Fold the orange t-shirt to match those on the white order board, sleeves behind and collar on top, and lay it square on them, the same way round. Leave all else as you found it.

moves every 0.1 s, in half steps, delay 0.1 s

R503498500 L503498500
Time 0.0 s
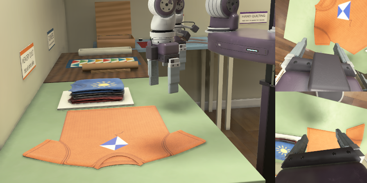C516 R529569569499600500547500412094e555449584 L514566487499600500453500589094e566464501

B500502495
B502507482
B504514465
B506521450
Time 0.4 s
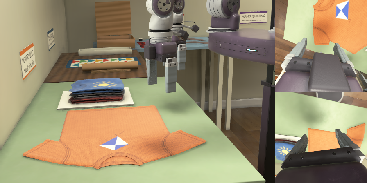C516 R530569570499600499544500410094e556449584 L512566490500600500456500590094e565464501

B507526439
R503498497 B508528432
B508528430
B507526434
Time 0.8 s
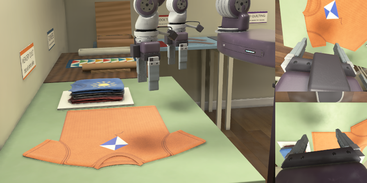C516 R533569573499600500530500404094e561449584 L504566496500600500471500596094e557464501

B506522444
B505517458
B503511475
hold
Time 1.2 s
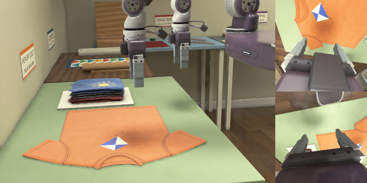C516 R537569578499600500514500401094e567449584 L495566506500600500487500599094e549464502

hold
hold
hold
hold
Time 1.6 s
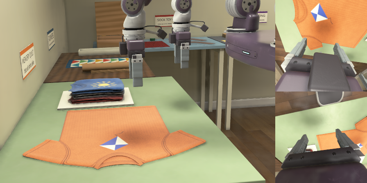C516 R538569578499600500512500401094e568449584 L495566508500600500488500599094e548464502

hold
R499500499500496500500 L503500497500504500500
R496502501500492500500 L504502496500508500500
R492502503500490500500 L504504493500510500500
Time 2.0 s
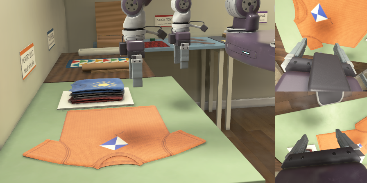C516 R537569578499600500514500401094e567449584 L495567507500600500490500599094e548464502

R489504500500488500497 L506504491500512500497
R486506500500484500500 L506506489500516500500
R483508500500482500500 L506508486500518500500
R480508503500478500500 L507510484500522500500
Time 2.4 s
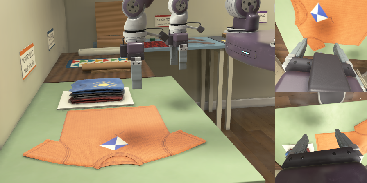C516 R535570578500600500522500402091e565450583 L496568506500600500498500600091e548465501

R477510503499476501496 L508512483500524500496
R476512502500474503500 L508514483500526500500
R473516502501472501500 L508516480500528500500
R472516503500470500500 L510518479500530500500
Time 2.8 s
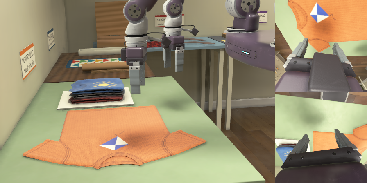C516 R529573579499600500541500409087e560453584 L497571502500600500518500598087e547465499

R472516503500470500496 L510520479500530500496
R473518502499470501500 L508520480500530500500
R473520502500470503497 L510520482500530500497
R472520503501470501500 L510522479499530501500
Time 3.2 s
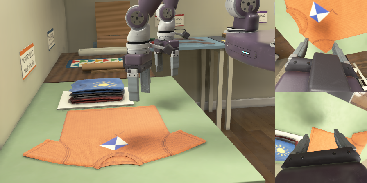C516 R523577579500600499560499420080e554457584 L498576497500600500539500592080e546467497

R472520503500472500500 L510522479499528501500
R472522503500472500500 L508522480501528501500
R472522503500470500496 L508524480500530500496
R472522503500470503500 L508526480500530500500
